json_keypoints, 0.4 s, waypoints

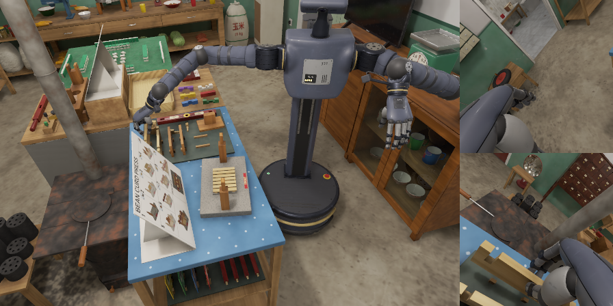R 335 -777 127, 0 -2 -100, 32 -95 2, 8, tips 15 33 124, 24 56 126, 7 56 126, -9 40 61, -21 39 55. L 520 199 297, 0 0 -100, -100 0 0, 96, tips 15 12 123, 21 -106 124, 4 -106 125, -13 -107 122, -28 -104 102. Base. Camera 1399 -194 957, -74 -13 -65, -13 99 -5
{"right": {"points": [335.1, -774.5, 246.5, 330.3, -763.9, 126.3, 339.2, -790.1, 126.8], "thumb": [15.1, 33.3, 124.3], "index": [24.0, 55.9, 125.6], "middle": [6.8, 56.0, 125.6], "ring": [-9.4, 40.1, 61.1], "little": [-20.7, 39.4, 55.3]}, "left": {"points": [519.9, 199.3, 416.9, 461.8, 199.4, 297.0, 577.8, 199.5, 296.9], "thumb": [15.1, 12.0, 123.1], "index": [21.1, -105.7, 124.2], "middle": [4.0, -106.2, 125.3], "ring": [-12.5, -106.9, 121.6], "little": [-28.1, -104.4, 102.2]}, "base": [0.0, 0.0, 0.000]}

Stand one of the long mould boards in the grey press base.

{"right": {"points": [355.3, -713.4, 311.3, 352.5, -706.5, 191.1, 358.0, -725.8, 191.5], "thumb": [16.0, 44.9, 120.7], "index": [22.5, 50.3, 123.5], "middle": [6.2, 50.6, 123.1], "ring": [-9.9, 40.6, 57.8], "little": [-20.7, 39.8, 53.0]}, "left": {"points": [519.6, 199.9, 416.6, 461.5, 199.9, 296.6, 577.5, 200.0, 296.5]}}
